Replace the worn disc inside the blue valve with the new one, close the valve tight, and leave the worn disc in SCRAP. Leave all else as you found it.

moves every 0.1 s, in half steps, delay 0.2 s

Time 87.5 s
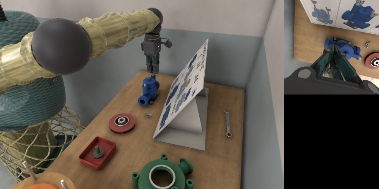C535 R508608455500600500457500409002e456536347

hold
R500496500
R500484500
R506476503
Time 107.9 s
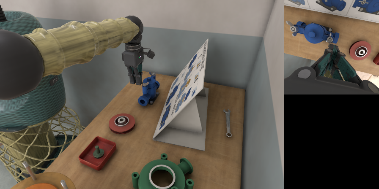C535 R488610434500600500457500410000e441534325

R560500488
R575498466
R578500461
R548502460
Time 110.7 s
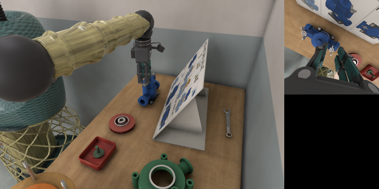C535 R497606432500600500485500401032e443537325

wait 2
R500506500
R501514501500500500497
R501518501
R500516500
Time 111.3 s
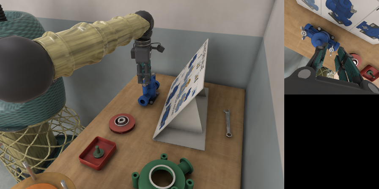C535 R497606432500600500485500401032e443537325

hold
R500502500
R500500500500500500471
hold
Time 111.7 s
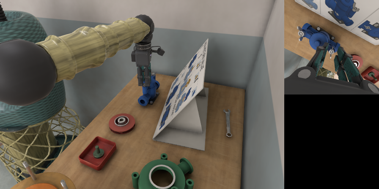C535 R497609432500600500485500401029e444539325

hold
hold
R499500501499506499500
R499500501499536499500
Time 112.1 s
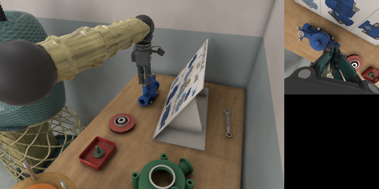C535 R498610432500600500485500401002e444539325

R499500501500566500500
R499500501500578500500
R499500501500578500500
R499500501500574500500e495480506
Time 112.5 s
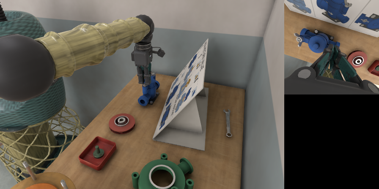C535 R497610432500600500461500408002e444536326

R499500501500570500500
R499498501500564500500
R500498503500558500500
R500498503500550500500
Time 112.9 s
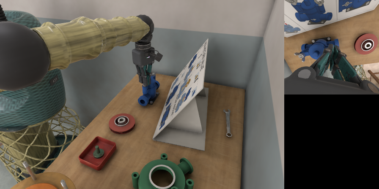C535 R497610432500600500419500441002e442531327

R500498503500540500500
R500498503500524500500
hold
hold
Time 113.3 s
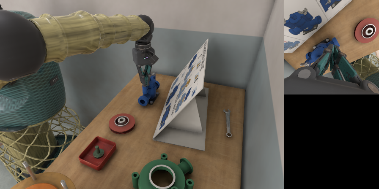C535 R497610432500600499404500471002e441528329

R500498503501506499520
hold
hold
hold
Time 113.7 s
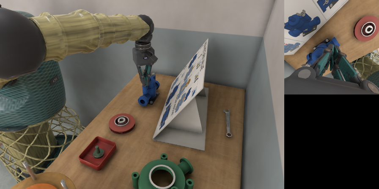C535 R497610432500600499403500474003e441527329

hold
R500488500500498500500
R501478501500494500500
R505476510500478500500
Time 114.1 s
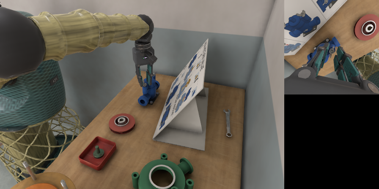C535 R497609432501600500403501476026e441527329

R509482520499458501500
R515492536499440501500
R521500547500432500503
R524502553500428500500
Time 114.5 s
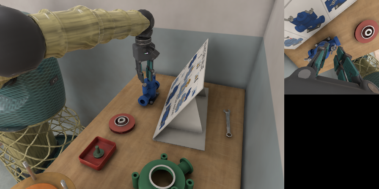C535 R498605434500600500408500460026e442527330

R524500553500426500500
R524500553500426500500
R523502552501430499503
R520502543501442499500
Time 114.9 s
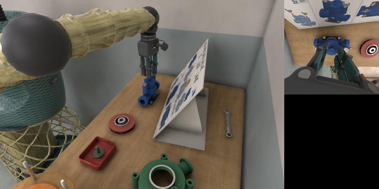C535 R503605445500600500442500419029e450532338

R514502532499456499500
R506500517499476499500
hold
hold
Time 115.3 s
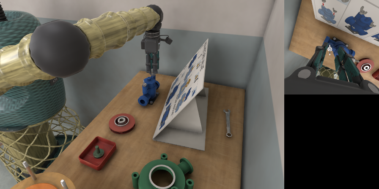C535 R508605454500600500482500402032e456537346

R500508500
R501516501500500500497
R500520500
R499518499
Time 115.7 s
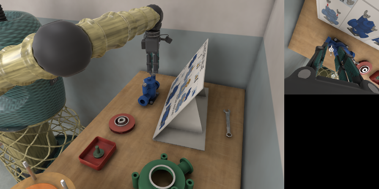C535 R508606455500600499485499401032e457537347

R499510501
hold
R500500500
R500500500500500500471
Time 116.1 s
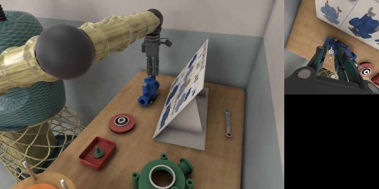C535 R508609455500600499485499401029e457539347

R500500500
hold
hold
R500498500501506499500
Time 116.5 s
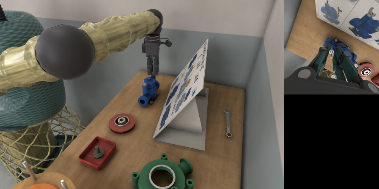C535 R508610455500600500485500401008e457539347

R500498500501534499500
R500498500500566500500
R500498500500580500500
R500498500500578500500
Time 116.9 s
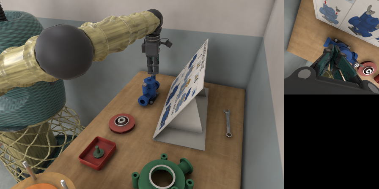C535 R508610455500600500475500403002e457538347

R500498500500572500500
R500498500500568500500
R500498500500564500500
R500498500500558500500
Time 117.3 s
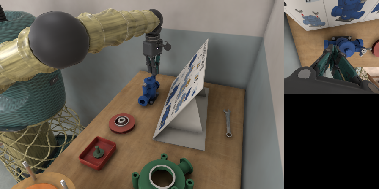C535 R508610455500600500427500432002e455532348

R501498501500550500500e496488504
R501498501500540500500
R501498501500526500500
hold
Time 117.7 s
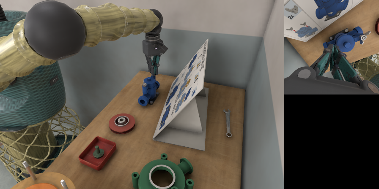C535 R508610455500600500406500465002e454529350

hold
R501498501501506499520
hold
hold
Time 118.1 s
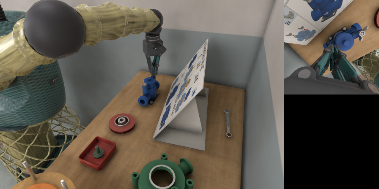C535 R508610455500600499403500474003e454528350

hold
R500498500
R499486501500498500500
R496474502500496500500
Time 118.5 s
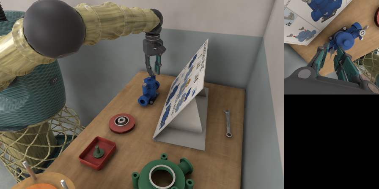C535 R508609455500600500403500476026e454528350

R485462508500488500500
R471454514500480500509
R451444523500470500500
R437436529500462500522
